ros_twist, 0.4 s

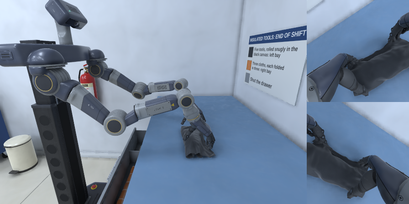R 668 -113 873, -23 17 -96, 97 0 -23, 95, tips 15 -9 124, 21 101 125, 4 102 126, -13 102 122, -28 101 104. L 667 57 875, -23 -17 -96, -97 0 23, 94, tips 15 8 124, 21 -102 126, 4 -102 126, -12 -102 122, -27 -98 106. Base. Camera 553 -802 1282, -11 95 -30, 99 11 -4

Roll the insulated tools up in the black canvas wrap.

right_twist: {linear: {x: -0.031, y: 0.000, z: -0.030}, angular: {x: 0.00, y: 0.02, z: 0.00}}
right_gripper: {position: 0.095}
right_thumb: {thumb_x: 0.000, thumb_y: 0.000, thumb_z: 0.000}
right_index: {index_x: 0.000, index_y: 0.000, index_z: 0.000}
right_middle: {middle_x: 0.000, middle_y: 0.000, middle_z: 0.000}
right_ring: {ring_x: 0.000, ring_y: 0.000, ring_z: 0.000}
right_little: {little_x: 0.000, little_y: 0.000, little_z: 0.000}
left_twist: {linear: {x: -0.021, y: 0.000, z: -0.028}, angular: {x: 0.00, y: 0.00, z: 0.00}}
left_gripper: {position: 0.094}
left_thumb: {thumb_x: 0.000, thumb_y: 0.000, thumb_z: 0.000}
left_index: {index_x: 0.000, index_y: 0.000, index_z: 0.000}
left_middle: {middle_x: 0.000, middle_y: 0.000, middle_z: 0.000}
left_ring: {ring_x: 0.000, ring_y: 0.000, ring_z: 0.000}
left_little: {little_x: 0.000, little_y: 0.000, little_z: 0.000}
cmd_vel: {linear: {x: 0.000, y: 0.000}, angular: {z: 0.000}}
